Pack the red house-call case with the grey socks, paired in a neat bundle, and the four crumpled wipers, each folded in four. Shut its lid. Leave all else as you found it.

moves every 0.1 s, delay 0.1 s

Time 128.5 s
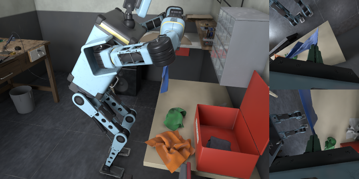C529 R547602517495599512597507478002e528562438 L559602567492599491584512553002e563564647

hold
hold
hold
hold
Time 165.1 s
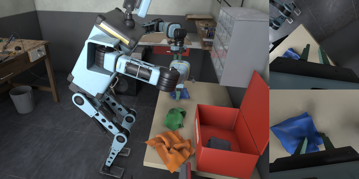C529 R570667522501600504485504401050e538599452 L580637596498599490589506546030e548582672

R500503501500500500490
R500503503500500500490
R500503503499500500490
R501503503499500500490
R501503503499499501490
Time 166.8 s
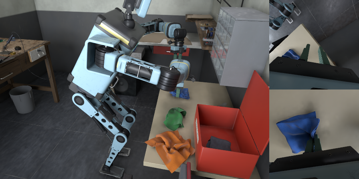C529 R571666525501600505485505401004e539599454 L579637596498599490589506546030e548582672

R499488499498501501500
R500476501498502501500
R501467502498502501500
R501464499498502501500
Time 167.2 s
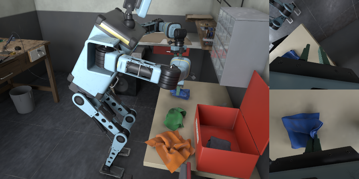C529 R571659525500600502483502401004e540594454 L580637596498599490589506546030e548582672

R500464496
R500465493499501500500
R500466491499502500500
R499466490
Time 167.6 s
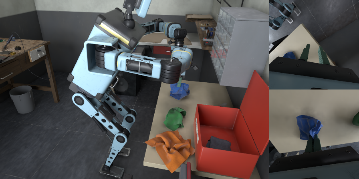C529 R571644523500600500481500402004e540586452 L580637596498599490589506546030e548582672

R500467490500501500500e496480492
R500474492500501500500e497484495
R500482495e498490497
R500491497e499493499
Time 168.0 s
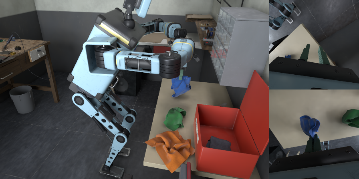C529 R571631520500600500479500402004e538580450 L580637596498599490589506546030e548582672

R500497499500501500500e499496499
hold
hold
hold
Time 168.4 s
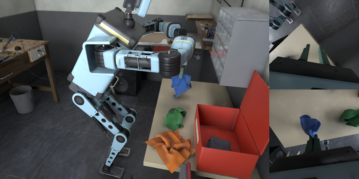C529 R571630519500600500478500402004e538579450 L580637596498599490589506546030e547582672

hold
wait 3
R501499494
R502500489
R503507495499500501500
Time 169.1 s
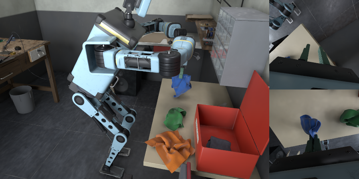C529 R571629517500600500478500402004e537579448 L580637596498599490589506546030e548582672

R503516505497500501500
R503520513495500501500
R503521516495500501500
R503520518496500500500
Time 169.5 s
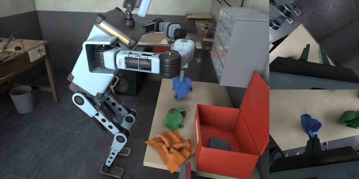C529 R572636520498600495478495403004e541582455 L580637596498599490589506546030e548582672

R503519519497500500500
R504518519496500500500
R504519519496500501500
R504518519496500501500
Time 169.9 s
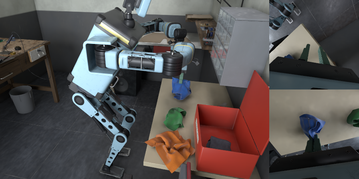C529 R574644528497599489478489403004e545585466 L580637596498599490589506546030e548582672

R504518519496500501500
R504518519496500500500
R504518519496500500500
R503518519496500501500
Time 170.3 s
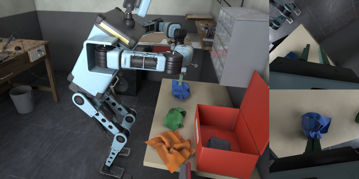C529 R576652536496599484478483404004e547589478 L580637596498599490589506546030e548582672

R503518519496500501500
R504518519497500500500
R504517519497500500500
R503514515
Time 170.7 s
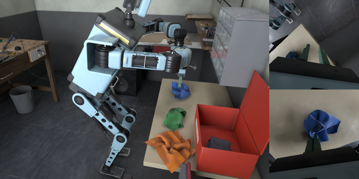C529 R578660544494597478479478405004e547594490 L580637596498599490589506546030e548582672

R502510511499500500500
R501505505
hold
hold
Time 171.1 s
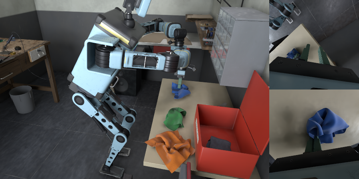C529 R578664548494597477479476405004e546595494 L580637596498599490589506546030e548582672

hold
R501500505503500499531
R502500509506500499500
R502499510508500499500
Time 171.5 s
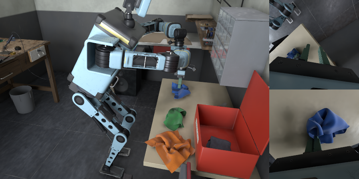C529 R579664550495598480479479404016e546596494 L580637596498599490589506546030e547582672

R503499510508500498500
R503500511508500498500
R502499514509500498500
R503497517512500498500
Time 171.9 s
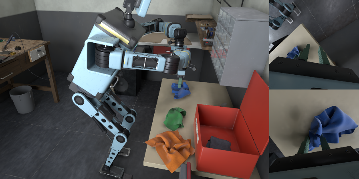C529 R580663554498600492478491403035e546597491 L580637596498599490589506546030e547582672

R504492517513500497500
R503480510510500498500
R500469500505500499500
R496471486502497499500
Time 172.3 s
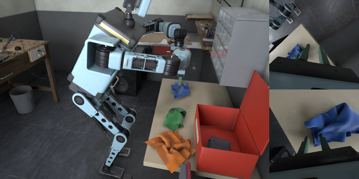C529 R581657560501600507478507403035e547595486 L580637596498599490589506546030e547582672

R492479475500494500500
R491484467498493500500
R491486466497492500500
R490487466497492501500
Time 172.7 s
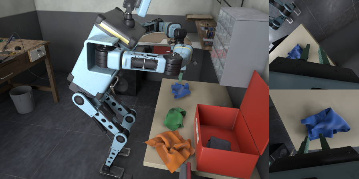C529 R578648548502600507487507401035e546590473 L580637596498599490589506546030e547582672

R490487465497492501500
R490486464497492501500
R490487466497492501500
R492490473497494500500
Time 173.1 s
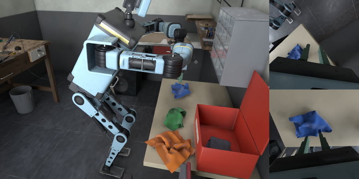C529 R573642534500600503499503400035e543586460 L580637596498599490589506546030e547582672

R495493481498496500500
R498496491
R499499497
hold
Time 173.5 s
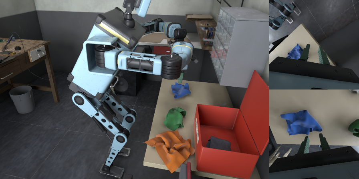C529 R571639527500600501504501400035e541585456 L580637596498599490589506546030e547582672

hold
R500502499500496500500 L497503494500504500494
R499504498500491500500 L494507486500507500500
R498506496501487499500 L491511478500510499500
R498507496501485499500 L489513474500512499500
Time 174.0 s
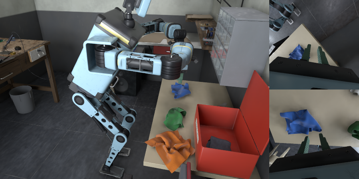C529 R571641526500600501513501401035e541586455 L578639592498599490592506539024e551583669

R498508496501484499500e498501494 L488513472500514498500e517502482
R498508496501483499500 L488514472499514498500e517502480
R498507495501483499500 L488514472499514499500e517504479
R497507495501484499500 L488514472500514499500
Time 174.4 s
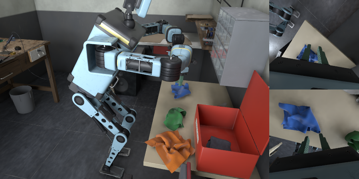C529 R570644524501600502537502407035e540587452 L573645581498599490598504520024e558584660

R497508495501484499500 L488514472500514498500
R498508496501483499500 L488513473499513499500
R498508496501483499500 L490510478499510499500
R497507496501484499500 L494507485500507499500
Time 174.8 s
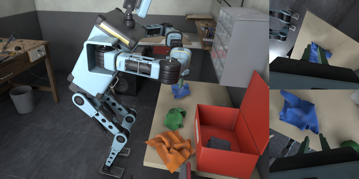C529 R569647522501600504559502419035e538589449 L568651569497599490600503500024e565587650

R497507495500483499500 L497504492500504500500
R497508495500483499500 L499501498
R498508496501484499500
R498508496501484499500
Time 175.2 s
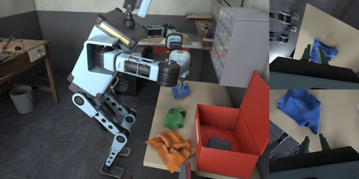C529 R567651520502600505577502436035e537591447 L566652566497599490600502495024e566588648

R497507496501483499500
R497507496501484499500
R498506496501488500500
R499505497500491500500
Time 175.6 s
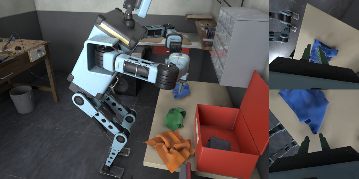C529 R566654519502600507590502456035e535593444 L566652566497599490600502495024e566588648

hold
hold
hold
R500504500500500500500 L501506499501501499500
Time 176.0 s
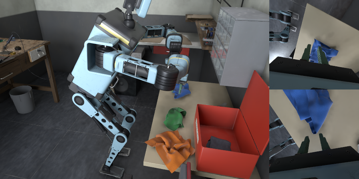C529 R566655518501600507592502462035e535593444 L566652566497599490600502495024e566588648

R501509500499500500500 L501512498502503499500
R503515499498500500500 L502518498503505499500
R504518499498500500500 L503522498504505499500e505507489
R502520499 L503524498504504499500e505507488
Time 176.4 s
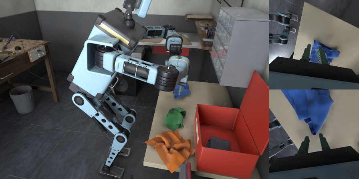C529 R567659518501600505592501462035e536596446 L567658566498600493599501490024e567591645

R501519499499500500500 L502523498502503499500e503508490
R500515500 L501519499501502499500
R500510500 L501513500
R500505500
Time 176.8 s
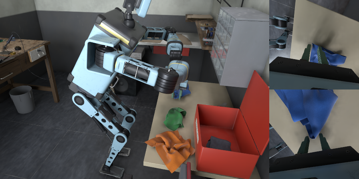C529 R567667518501600504592501462035e536599447 L568667565499600497599500486024e568594642

L499502500
hold
hold
R500500500500500501465 L499502500500500501476
